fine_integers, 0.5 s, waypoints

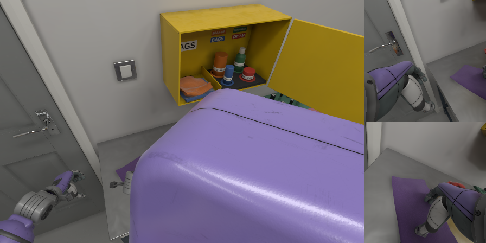R 567 -6 15, 2 2 -100, 89 -46 1, 68, tips 15 5 124, 21 88 125, 4 89 125, -13 89 122. L 588 220 103, 13 -31 -94, -99 0 -14, 58, tips 15 -10 124, 21 -83 125, 4 -83 125, -13 -84 122. Base. Camera 109 11 824, 65 -29 -70, -39 -92 2
56656,-556,1550,-26812,-16208,-425,6848,1468,498,12424,2128,8831,12517,375,8861,12490,-1292,8878,12203,58758,21997,10267,20755,-21309,4784,5798,1500,-1029,12411,2094,-8333,12509,378,-8322,12514,-1251,-8383,12187,0,0,0

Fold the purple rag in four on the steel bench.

56370,-752,1365,-29578,-10645,-374,6818,1530,521,12430,2126,8850,12516,318,8852,12556,-1291,8897,12203,58772,21981,10231,20752,-21308,4786,5777,1505,-1022,12412,2090,-8352,12509,383,-8269,12511,-1248,-8402,12189,1,1,0
